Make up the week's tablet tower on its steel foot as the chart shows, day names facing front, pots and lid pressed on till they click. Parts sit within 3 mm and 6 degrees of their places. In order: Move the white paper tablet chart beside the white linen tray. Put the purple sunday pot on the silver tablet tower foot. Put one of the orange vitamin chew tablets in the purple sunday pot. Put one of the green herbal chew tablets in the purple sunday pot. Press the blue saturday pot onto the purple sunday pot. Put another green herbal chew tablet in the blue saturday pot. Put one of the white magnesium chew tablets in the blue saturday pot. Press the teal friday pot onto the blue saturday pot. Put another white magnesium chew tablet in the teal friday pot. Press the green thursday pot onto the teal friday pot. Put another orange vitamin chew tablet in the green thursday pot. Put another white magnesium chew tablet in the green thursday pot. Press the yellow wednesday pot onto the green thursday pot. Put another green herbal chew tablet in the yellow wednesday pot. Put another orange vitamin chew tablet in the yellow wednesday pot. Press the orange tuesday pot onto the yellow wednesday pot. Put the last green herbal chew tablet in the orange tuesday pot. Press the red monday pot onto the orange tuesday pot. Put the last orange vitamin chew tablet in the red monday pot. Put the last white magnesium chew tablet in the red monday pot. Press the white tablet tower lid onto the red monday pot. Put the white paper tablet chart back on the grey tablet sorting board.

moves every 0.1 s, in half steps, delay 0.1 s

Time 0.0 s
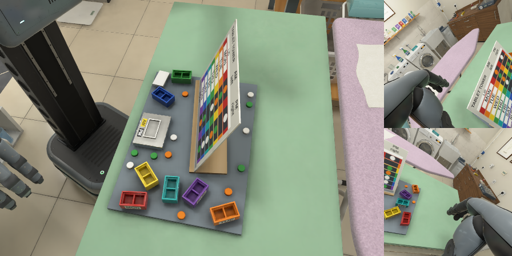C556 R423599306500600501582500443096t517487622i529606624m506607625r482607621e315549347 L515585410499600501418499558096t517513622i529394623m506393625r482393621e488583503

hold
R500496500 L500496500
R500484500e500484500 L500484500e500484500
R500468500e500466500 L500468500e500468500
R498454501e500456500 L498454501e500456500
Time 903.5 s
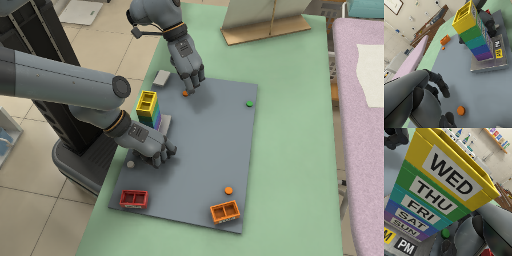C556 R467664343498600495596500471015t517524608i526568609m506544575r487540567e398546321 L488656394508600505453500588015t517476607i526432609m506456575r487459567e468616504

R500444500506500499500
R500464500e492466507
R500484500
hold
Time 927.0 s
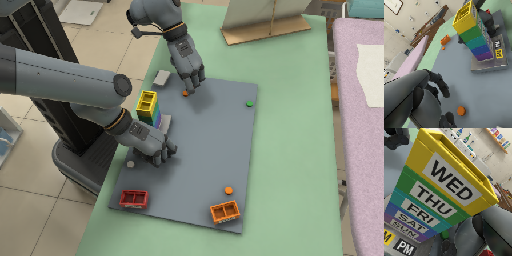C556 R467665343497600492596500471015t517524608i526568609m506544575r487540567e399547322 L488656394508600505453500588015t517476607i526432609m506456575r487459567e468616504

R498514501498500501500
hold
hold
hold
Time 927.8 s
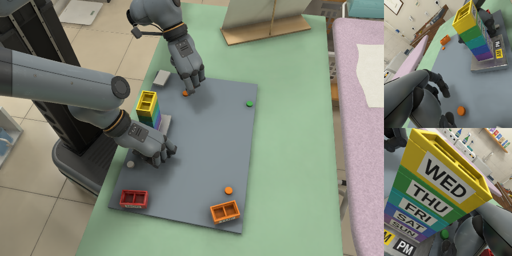C556 R467663343498600496596500471015t517524608i526569609m506544575r487540567e398547321 L489656394508600505453500588015t517476607i526432609m506456575r487459567e468616504

R498446501506500499500
R501462502
R503480501
hold
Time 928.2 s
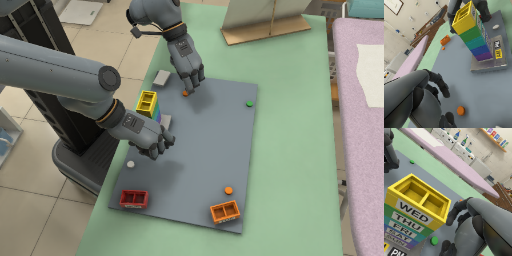C556 R467653343500600500596500470015t517524608i526569609m506544575r487540567e393538321 L488656394508600505453500588015t517476607i526432609m506456575r487459567e468616504

hold
hold
R498516501497500499500
R498536501491500501500
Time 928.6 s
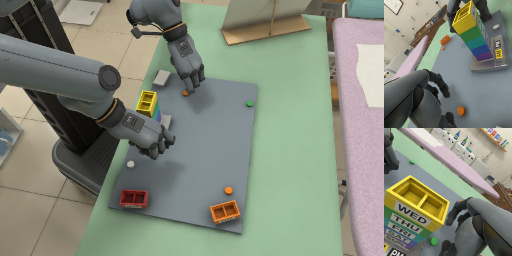C556 R467653343499600500596500470015t517524608i526569609m506544575r487540567e393537322 L488656394508600505453500588015t517476607i526432609m506456575r487459567e468616504

R500550500489500502500
R503554501490500503500
R500544500492500502500
R499528503496500500500
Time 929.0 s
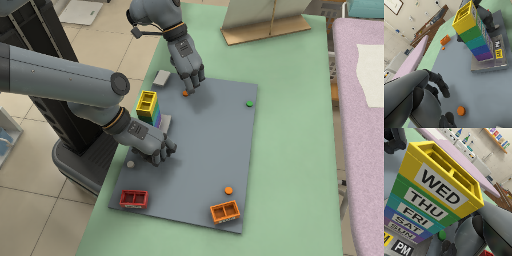C556 R467664343497600493596501471015t517524608i526569609m506544575r487540567e398545322 L488656394508600505453500588015t517476607i526432609m506456575r487459567e468616504

R498518501497500499500
R498514501
hold
hold
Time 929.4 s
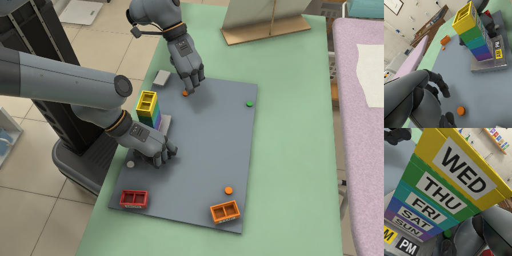C556 R467666343498600491596499471015t517525607i526568609m506544575r487540567e400549322 L488656394508600505453500588015t517476607i526432609m506456575r487459567e468616504

hold
R497494499504500500500
R497476499511500498500
R501452497512500497500e478456499
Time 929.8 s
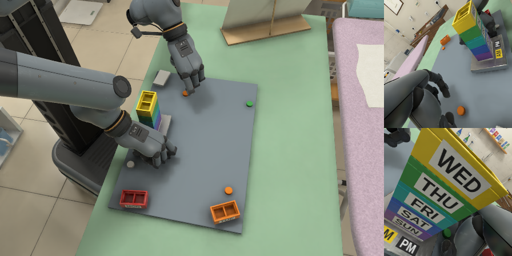C556 R467665343498600494596500471015t517524608i526569609m506544575r487540567e399548321 L488656394508600505453500588015t517476607i526432609m506456575r487459567e468616504

R499438498511500498500
R500444500
R501462502
R500482500
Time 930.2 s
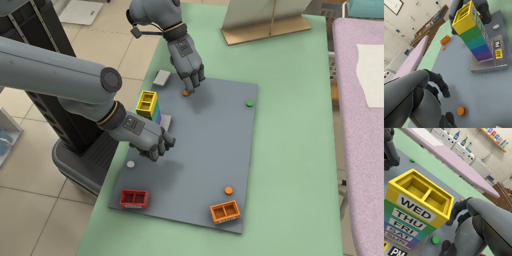C556 R467654343500600499596500470015t517524608i526569609m506544575r487540567e394539321 L488656394508600505453500588015t517476607i526432609m506456575r487459567e468616504

hold
hold
hold
R501516502497500499500
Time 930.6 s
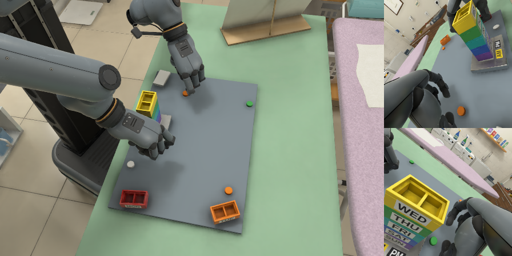C556 R467653343499600500596501470015t517524608i526569609m506544575r487540567e393537322 L488656394508600505453500588015t517476607i526432609m506456575r487459567e468616504

R502534503492500502500
R501550502490500503500
R501554502490500503500
R499544503494500501500
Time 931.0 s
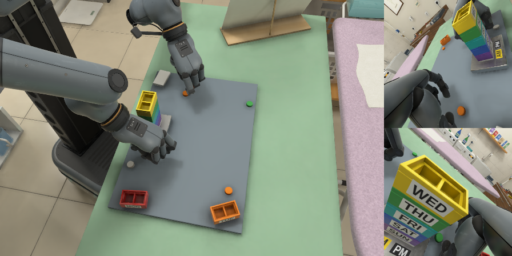C556 R467661343498600494596501471015t517524608i526569609m506544575r487540567e397542322 L488656394508600505453500588015t517476607i526432609m506456575r487459567e468616504

R498530501496500500500
R499518498
R500512500
R498510501
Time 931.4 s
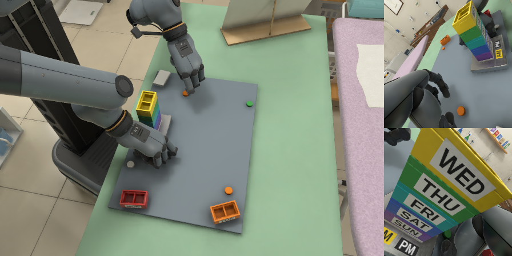C556 R467666343497600492595500470015t517524608i526568609m506544575r487540567e400548322 L488656394508600505453500588015t517476607i526432609m506456575r487459567e468616504

hold
hold
R498494501504500500500
R497476499509500499500
R499452498510498497500
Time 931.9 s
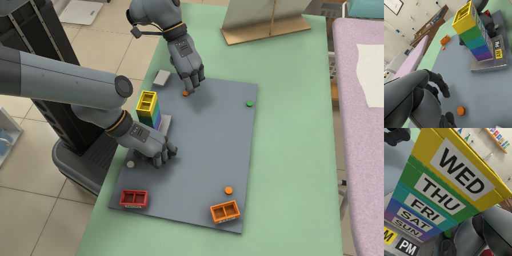C556 R467666343498600493595500470015t517525608i526568609m506544575r487540567e399548322 L488656394508600505453500588015t517476607i526432609m506456575r487459567e468616504

R500436500510500497500
R498444501506500499500
R500464500e489466504
R502484499e499480505
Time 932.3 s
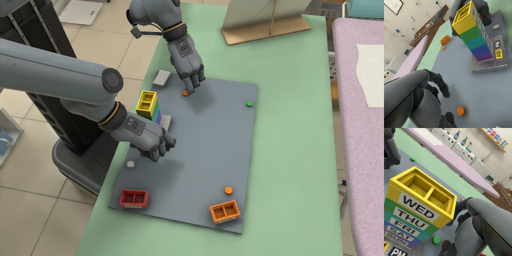C556 R467655343500600499596500470015t517524608i526568609m506544575r487540567e394539321 L488656394508600505453500588015t517476607i526432609m506456575r487459567e468616504

R502496499e502492503
Re500498500
hold
R498502501
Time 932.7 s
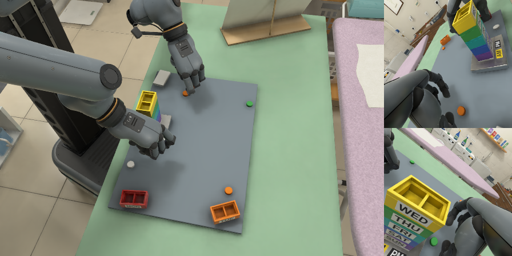C556 R467653343499600499596500471015t517524608i526568609m506544575r487540567e394537322 L489656394508600505453500588015t517476607i526432609m506456575r487459567e468616504

R498516501497500499500
R500532500494500501500
R500548500490500503500
R501554502490500503500
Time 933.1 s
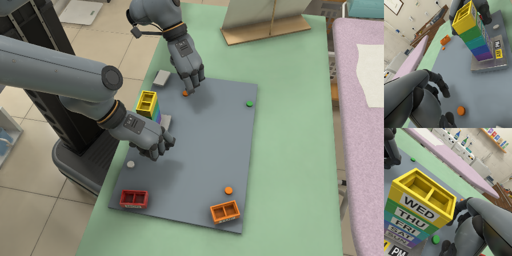C556 R467656343499600497596500471015t517524608i526568609m506544575r487540567e395540322 L488656394508600505453500588015t517476607i526432609m506456575r487459567e468616504

R501542502494500501500
R498528501496500500500
R498518501
R498514501
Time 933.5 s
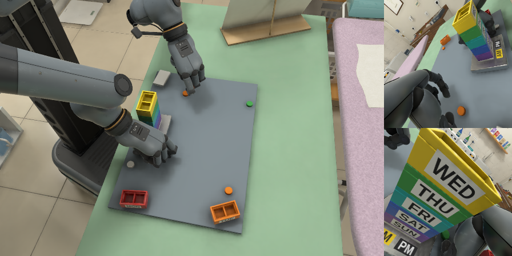C556 R467666343497600492596500471015t517524608i526568609m506544575r487540567e400547322 L489656394508600505453500588015t517476607i526432609m506456575r487459567e468616504

hold
R498508501
hold
hold
R498492501504500500500
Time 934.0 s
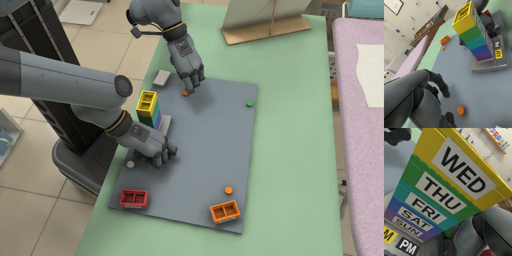C556 R467666343498600492596499471014t517525607i526568609m506544575r487540567e400548322 L488656394508600505453500588015t517476607i526432609m506456575r487459567e468616504

R497474499509500499500
R499452498511500498500e478458499
R499438498510500497500e475448501
R500446500506500499500
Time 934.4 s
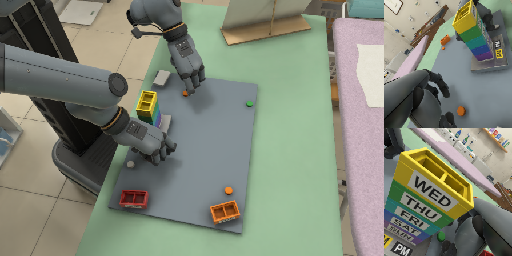C556 R467659343499600498596500471015t517524608i526568609m506544575r487540567e397544321 L488656394508600505453500588015t517476607i526432609m506456575r487459567e468616504

R501464502
R500482500
hold
hold
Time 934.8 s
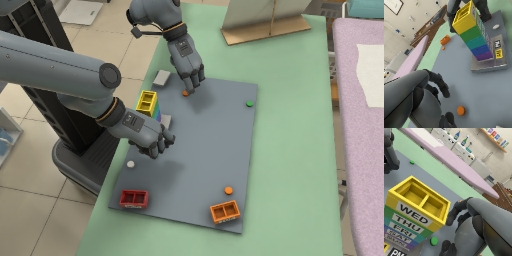C556 R467653343499600499596501471015t517524608i526568609m506544575r487540567e394537322 L488656394508600505453500588015t517476607i526432609m506456575r487459567e468616504

R500500500
R501502502
R501516502496500500500
R500534500492500502500
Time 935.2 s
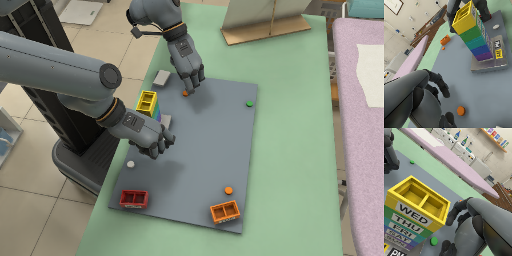C556 R467653343499600499596500470015t517524608i526568609m506544575r487540567e394537322 L488656394508600505453500588015t517476607i526432609m506456575r487459567e468616504

R500550500492500502500
R500554500491500501500
R501544502493500500500
R498530501496500500500
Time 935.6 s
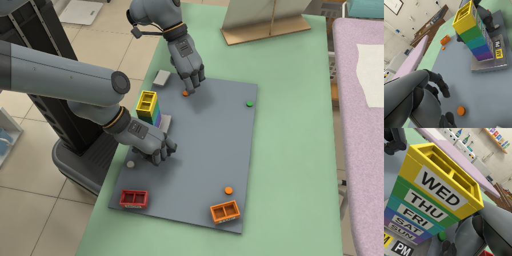C556 R467664343498600493596500471015t517524608i526568609m506544575r487540567e398544322 L488656394508600505453500588015t517476607i526432609m506456575r487459567e468616504

R498518501
R501512502498500501500
R498510501
hold
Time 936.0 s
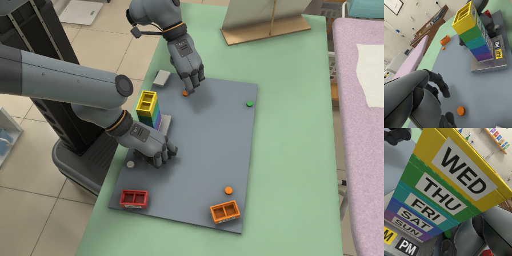C556 R467666343498600491596500471014t517525607i526568608m506544575r487540567e401548322 L488656394508600505453500588015t517476607i526432609m506456575r487459567e468615504

R497508499500500500500
hold
hold
R497494499504500500500
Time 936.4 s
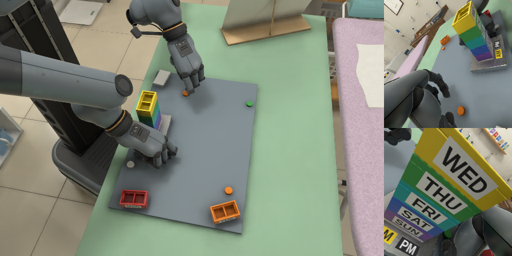C556 R467666343498600491596499471014t517525607i526568608m506544575r487540567e400548322 L488656394508600505453500588015t517476607i526432609m506456575r487459567e468616504

R499476498511500498500
R501452497512500497500
R499436498511500498500
R498444501506500499500
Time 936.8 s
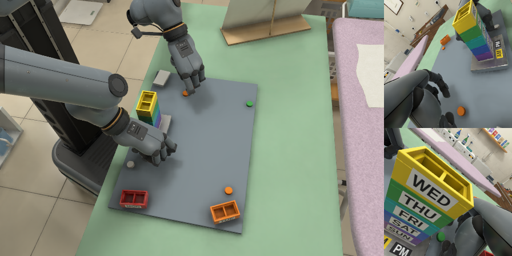C556 R467660343499600498596500470015t517524608i526568609m506544575r487540567e397544321 L489656394508600505453500588015t517476607i526432609m506456575r487459567e468616504

R499464503e492466507
R500484500e499482505
R502494499e499490503
hold
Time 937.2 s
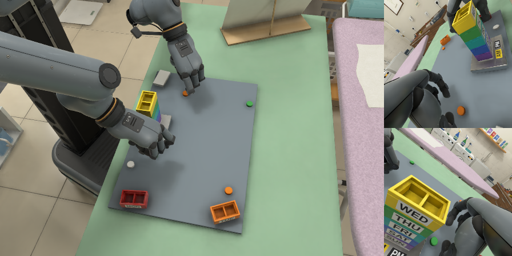C556 R467653343500600500596500470015t517524608i526568609m506544575r487540567e394537322 L488656394508600505453500588015t517476607i526432609m506456575r487459567e468616504

R500500500
hold
hold
R500516500497500502500
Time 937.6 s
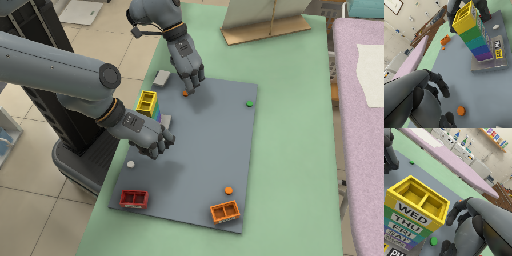C556 R467653343500600500596500470015t517524608i526568609m506544575r487540567e394536322 L488656394508600505453500588015t517476607i526432609m506456575r487459567e468616504

R500536500492500502500
R499550503490500503500
R499554503492500502500
R499544503494500501500
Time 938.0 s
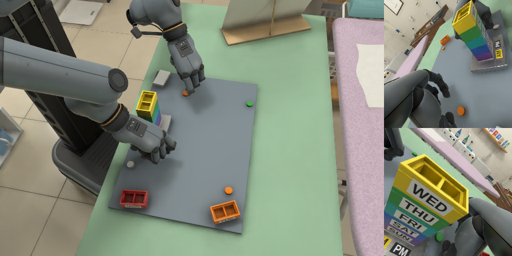C556 R467661343498600494596501471015t517524608i526568609m506544575r487540567e397541322 L488656394508600505453500588015t517476607i526432609m506456575r487459567e468616504

R500528500494500501500
R500518500
R498514501
R498510501
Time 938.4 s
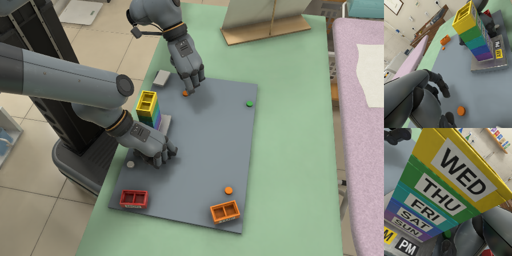C556 R467666343497600491596500470014t517525608i526568609m506544575r487540567e401547323 L488656394508600505453500588015t517476607i526432609m506456575r487459567e468616504

hold
hold
R497494499506500499500
R497476499512500497500
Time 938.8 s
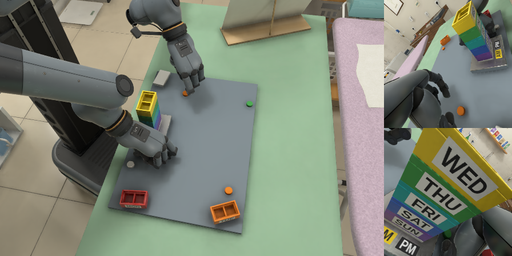C556 R467666343497600492596500471014t517525607i526568608m506544575r487540567e401548323 L488656394508600505453500588015t517476607i526432609m506456575r487459567e468616504

R499452498511500496500
R499438498510500497500
R499446498e464468494
R500462500
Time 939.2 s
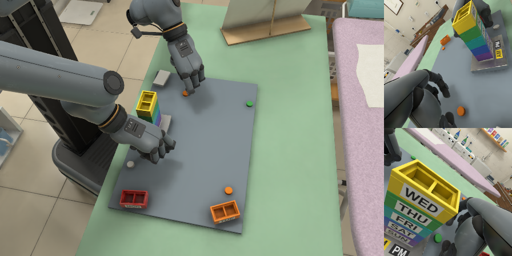C556 R467656343500600500596500470015t517524608i526569609m506544575r487540567e395541321 L488656394508600505453500588015t517476607i526432609m506456575r487459567e468616504

R500482500
hold
hold
hold
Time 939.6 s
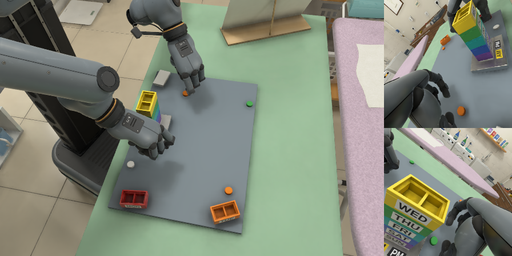C556 R467653343500600500596500470015t517524608i526569609m506544575r487540567e391539321 L488656394508600505453500588015t517476607i526432609m506456575r487459567e468616504

R501516502497500499500
R501534502492500502500
R501548502490500503500
R503552501490500503500
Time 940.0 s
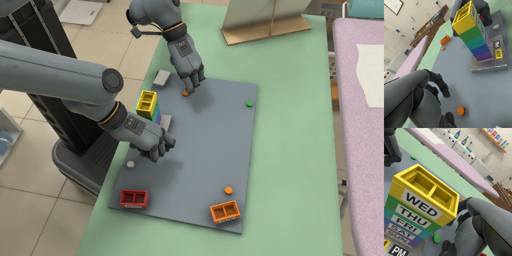C556 R467658343498600496596500470015t517524608i526569609m506544575r487540567e394541321 L488656394508600505453500588015t517476607i526432609m506456575r487459567e468616504

R501544502492500502500
R499530503496500500500
R498518501497500499500
R498512501
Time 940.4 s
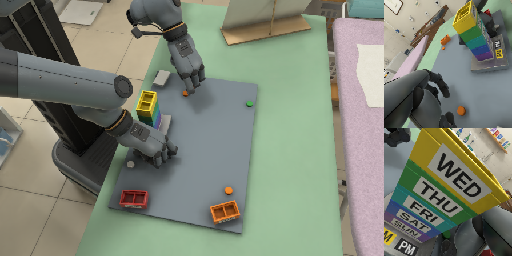C556 R467666343497600492596500470015t517524608i526568609m506544575r487540567e399548321 L488656394508600505453500588015t517476607i526432609m506456575r487459567e468616504

R497510499
hold
hold
R497494499504500500500
R499476498511500498500
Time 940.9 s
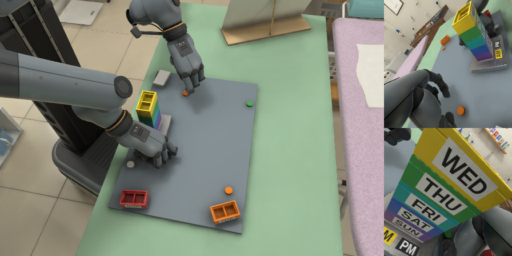C556 R467666343498600491596500470014t517525607i526568608m506544575r487540567e399550321 L488656394508600505453500588015t517476607i526432609m506456575r487459567e468616504

R501450497512500497500
R499436498510500497500
R498446501506500499500
R498464501
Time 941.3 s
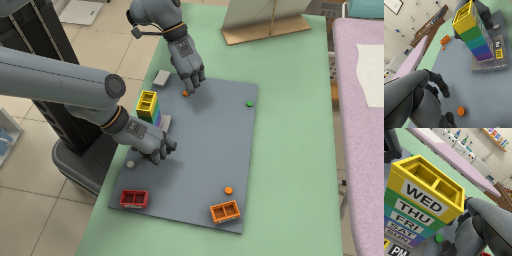C556 R467658343500600499595500470015t517524608i526569609m506544575r487540567e393543320 L488656394508600505453500588015t517476607i526432609m506456575r487459567e468616504

R503482501
hold
hold
hold
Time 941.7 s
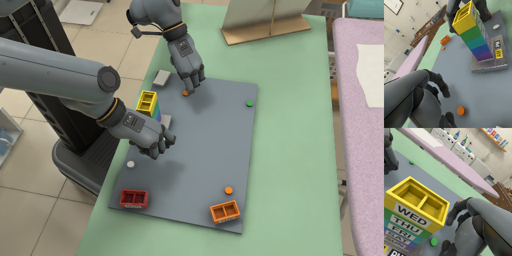C556 R467653343499600500595501470015t517524608i526569609m506544575r487540567e391539321 L488656394508600505453500588015t517476607i526432609m506456575r487459567e468616504

R498516501496500500500
R497534502492500502500e525522504
R498548501490500503500
R500554500489500502500
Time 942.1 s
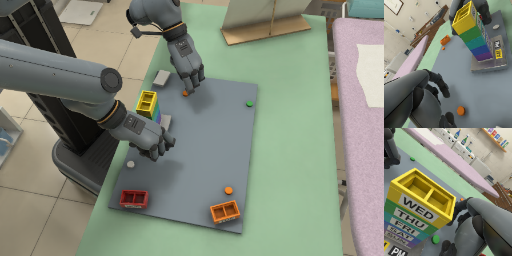C556 R467656343498600497595501470015t517524608i526569609m506544575r487540567e394541321 L488656394508600505453500588015t517476607i526432609m506456575r487459567e468616504

R500544500491500501500
R498528501
R498518501497500499500
R498514501
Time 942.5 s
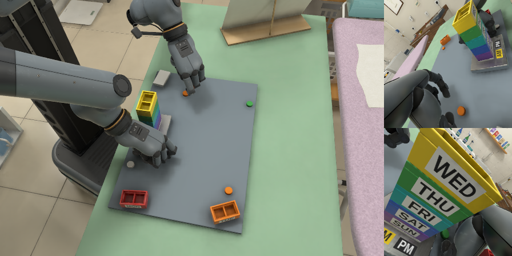C556 R467666343497600492596500470015t517524608i526569609m506544575r487540567e398548321 L488656394508600505453500588015t517476607i526432609m506456575r487459567e468616504

hold
hold
hold
R500494500507500500500
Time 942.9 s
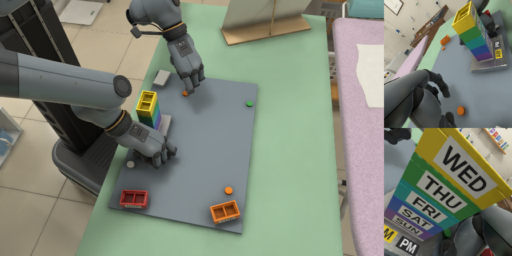C556 R467666343498600491595499470014t517525607i526568609m506544575r487540567e399549321 L488656394508600505453500588015t517476607i526432609m506456575r487459567e468616504

R499476498512500500500
R501450497512500497500
R500436500510500497500
R498446501506498499500
